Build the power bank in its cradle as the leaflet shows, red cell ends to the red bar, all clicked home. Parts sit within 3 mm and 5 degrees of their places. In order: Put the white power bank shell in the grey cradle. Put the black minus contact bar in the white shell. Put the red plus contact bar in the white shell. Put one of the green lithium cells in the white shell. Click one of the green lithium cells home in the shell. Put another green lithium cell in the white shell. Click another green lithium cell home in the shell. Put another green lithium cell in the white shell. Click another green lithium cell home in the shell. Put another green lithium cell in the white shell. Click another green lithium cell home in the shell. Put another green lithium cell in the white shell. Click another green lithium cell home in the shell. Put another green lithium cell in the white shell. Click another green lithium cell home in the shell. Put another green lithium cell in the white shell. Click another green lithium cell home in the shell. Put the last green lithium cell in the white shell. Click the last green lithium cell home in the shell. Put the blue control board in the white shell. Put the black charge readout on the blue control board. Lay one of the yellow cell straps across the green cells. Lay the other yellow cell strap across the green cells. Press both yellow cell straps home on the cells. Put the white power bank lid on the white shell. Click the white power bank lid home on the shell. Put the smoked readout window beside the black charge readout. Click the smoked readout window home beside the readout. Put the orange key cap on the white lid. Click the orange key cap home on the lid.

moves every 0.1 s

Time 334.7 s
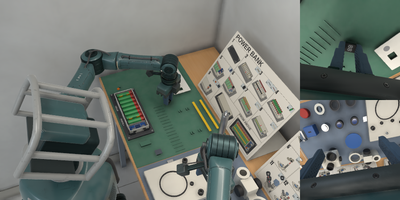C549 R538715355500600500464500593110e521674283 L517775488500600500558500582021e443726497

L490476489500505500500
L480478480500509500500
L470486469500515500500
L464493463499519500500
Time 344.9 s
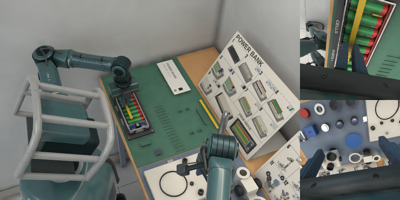C549 R538715355500600500464500593110e521674283 L472770478500600500593500537009e399719494

L500508500
L500506500
L500504500
L500503500500500500510
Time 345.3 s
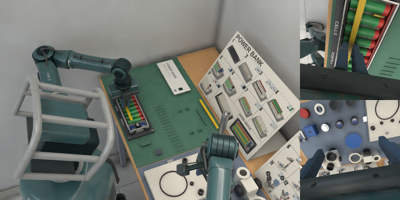C549 R538715355500600500464500593110e521674283 L472772478500600500593500536009e399719494

L500502500
hold
hold
hold
hold
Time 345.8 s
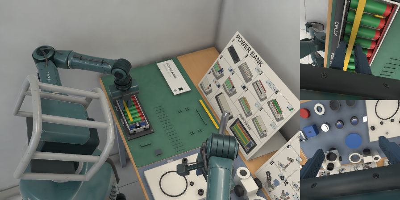C549 R538715355500600500464500593110e521674283 L472773478500600500593500536019e399719494

L503494501
L509490501
L522491502
L536494504500500500521
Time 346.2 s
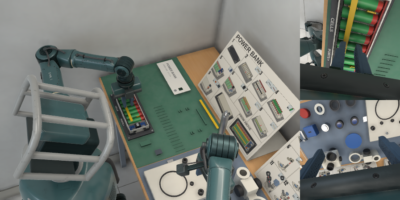C549 R538715355500600500464500593110e521674283 L477769479500600500593500536019e404720495

L546497505e549506511
L552499506e554505507
L554501506e555505503
L554502506e554505499
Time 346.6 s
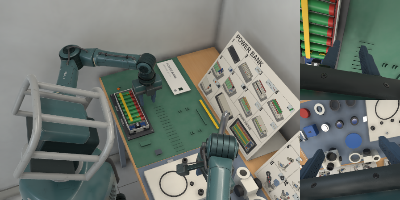C549 R538715355500600500464500593110e521673283 L498769481500600500593500536040e426723499

L554501506e551502496
L554501506
L554500506
L554500506501499500500
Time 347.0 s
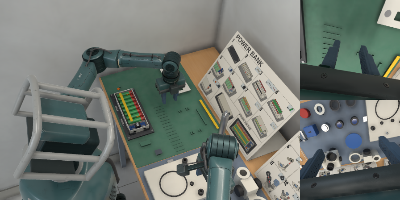C549 R538715355500600500464500593110e521674283 L521769484499600499593501536040e448724496

L555500507
L554501507
L550501506
L543501506
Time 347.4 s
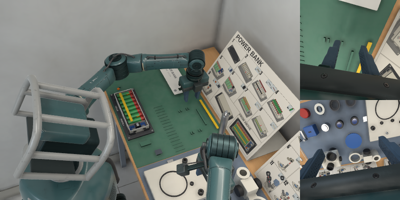C549 R538715355500600500464500593110e521674283 L543769486499600499593501537040e470723485

L532500505
L521500503
L511500502
hold
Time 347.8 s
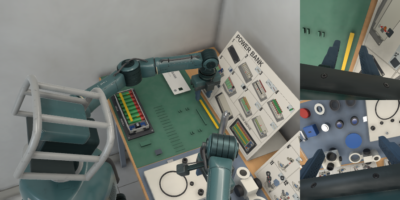C549 R538715355500600500464500593110e521674283 L553769487499600500593501537040e480722477

hold
hold
L503503494500500500480
L506506486
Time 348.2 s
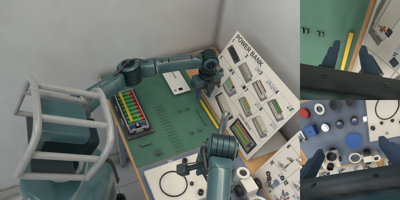C549 R538715355500600500464500593110e521674283 L554769487500600500593500537039e480722477

L509509477e504502494
L510511473
L510512474
L508512478
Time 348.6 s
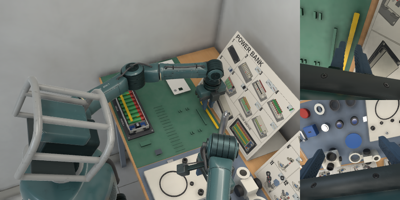C549 R538715355500600500464500593110e521675283 L558774476499600500593501537020e483724473

L505511486500500499500
L502510493
L500507498
L500503500
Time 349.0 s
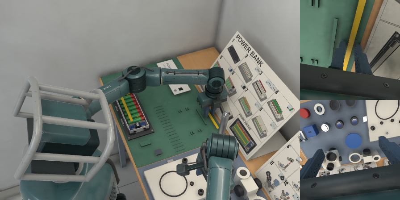C549 R538715355500600500464500593110e521674283 L559778472500600500593500537020e484726472

hold
L500500500500500500480
hold
hold
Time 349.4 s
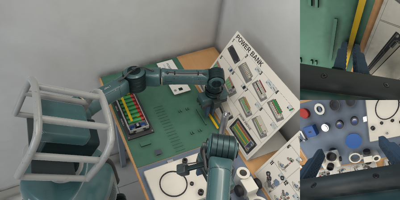C549 R538715355500600500464500593110e521674283 L559778472500600500593500537010e484726472

hold
L500499500
L500491501
L497482501
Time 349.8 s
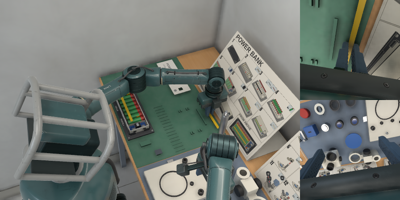C549 R538715355500600500464500593110e521674283 L559777472500600500593500537009e484726472

L484479502
L469481503
L456487505
L449492506e454500534
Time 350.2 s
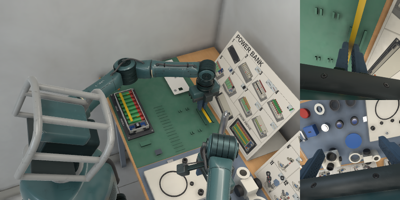C549 R538715355500600500464500593110e521674283 L548769474501600501593499537009e473724483

L445497506e451499531
L444499506
L444500506
L445500506
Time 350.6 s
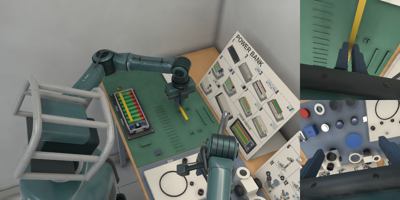C549 R538715355500600500464500593110e521674283 L525768476501600501593499537009e452724494

L444501506
L444502506
L444502506
L445502506
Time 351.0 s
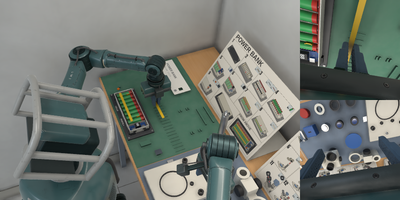C549 R538715355500600500464500593110e521674283 L501768479501600501593499537009e429723499

L450502505
L456502505
L467501504
L478501502
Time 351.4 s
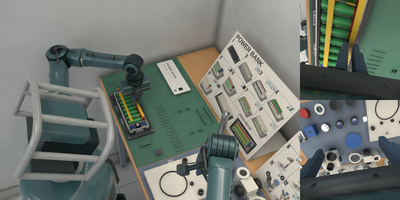C549 R538715355500600500464500593110e521674283 L483769481501600501593499537009e409721497

L489501501
hold
hold
hold
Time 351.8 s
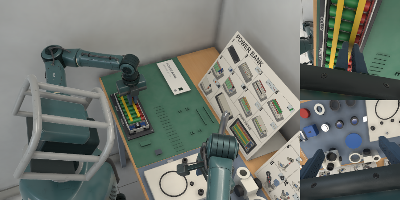C549 R538715355500600500464500593110e521674283 L480769481500600500593500537009e407720496

L500503500
L500506500
L500507500
L500506500
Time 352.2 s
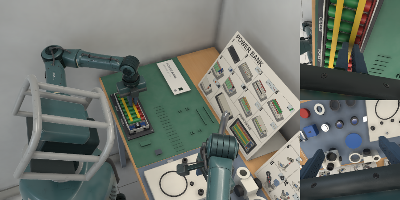C549 R538715355500600500464500593110e521674283 L480772481500600500593500537009e406721496

L500505500
L500503500499501500510
L500502500499501500509
L500501501500500500500
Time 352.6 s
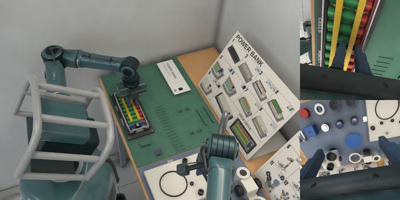C549 R538715355500600500464500593110e521674283 L480773481500600499593500536018e406721496

hold
L500499500
L500496500
L500493500500500500504
L497492499
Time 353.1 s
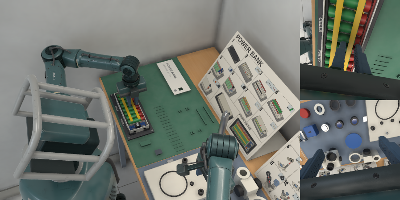C549 R538715355500600500464500593110e521674283 L480771481500600500593500536019e406721496

L494495498
L492499496
L491502496
L494506498
